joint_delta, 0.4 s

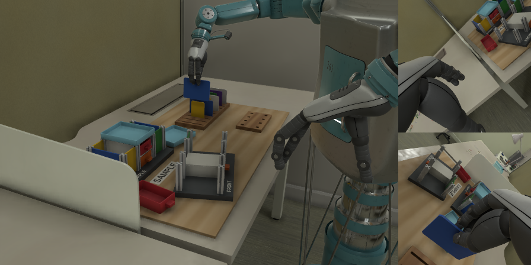R joints 58 85 -59 98 120 -58 -63, 432 -399 937, 3 3 -100, 45 89 4, 0, tips 15 40 124, 24 54 126, 6 54 125. L joints 52 119 -52 139 106 -36 -8, 329 362 1022, 0 0 -100, -87 50 0, 96, tips 15 12 123, 21 -106 124, 4 -106 125. Torso joints 295. Base. Camera 561 808 1278, -11 -91 -40, -99 11 2

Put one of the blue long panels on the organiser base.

R592448446632408520649500t502516494i498492497m499492496 L500500500500501500500500 B500500500
